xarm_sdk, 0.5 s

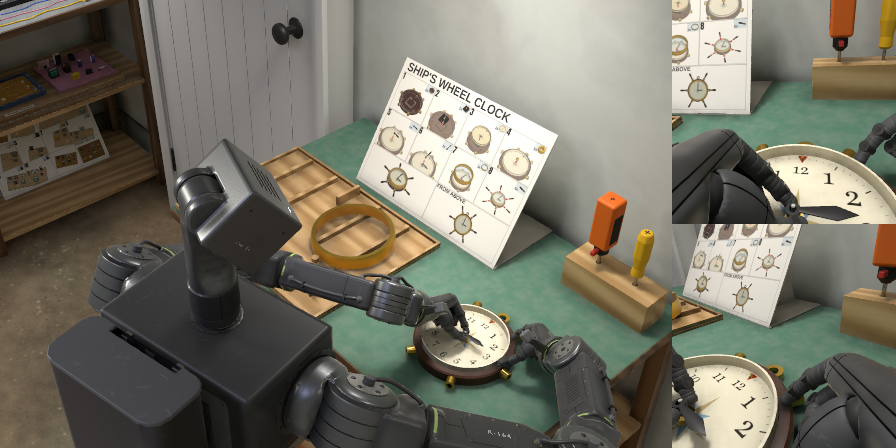R 570 -193 833, -13 66 -74, 98 20 1, 41, tips 17 3 104, 15 75 106, 5 37 61, -8 34 54, -18 33 49. L 549 -105 840, 20 -56 -81, -96 -29 -4, 1, tips 13 -29 104, 13 -49 106, 6 -37 61, -8 -34 55, -18 -33 49. Base. Camera -530 -652 2054, 61 48 -63, 61 -79 -1
right.set_servo_cartesian([570.4, -193.4, 832.7, 178.9, -42.2, 102.5])
right.set_gripper_position(427)
right.move_thumb(16.8, 2.8, 104.3)
right.move_index(15.0, 75.2, 105.7)
right.move_middle(5.3, 36.7, 61.1)
right.move_ring(-8.1, 33.9, 54.1)
right.move_little(-17.8, 32.9, 48.7)
left.set_servo_cartesian([548.7, -105.5, 839.8, -177.5, -36.0, -74.9])
left.set_gripper_position(14)
left.move_thumb(13.0, -28.9, 104.5)
left.move_index(13.1, -49.0, 106.2)
left.move_middle(5.5, -36.7, 60.7)
left.move_ring(-8.2, -34.0, 54.7)
left.move_little(-18.0, -33.1, 49.4)
base.move(0.0, 0.0, 0.0)

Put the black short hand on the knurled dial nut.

right.set_servo_cartesian([569.7, -192.9, 826.1, 179.7, -41.8, 102.0])
right.set_gripper_position(404)
right.move_thumb(11.9, 3.8, 104.6)
right.move_index(12.0, 74.6, 105.7)
right.move_middle(5.3, 36.7, 61.0)
right.move_ring(-8.1, 34.0, 54.7)
right.move_little(-17.2, 32.9, 49.3)
left.set_servo_cartesian([549.8, -106.3, 837.3, -177.6, -36.0, -74.8])
left.set_gripper_position(0)
left.move_thumb(13.0, -30.9, 104.0)
left.move_index(13.3, -46.1, 105.2)
left.move_middle(5.5, -36.8, 60.0)
left.move_ring(-8.2, -34.0, 54.8)
left.move_little(-17.8, -33.1, 49.5)
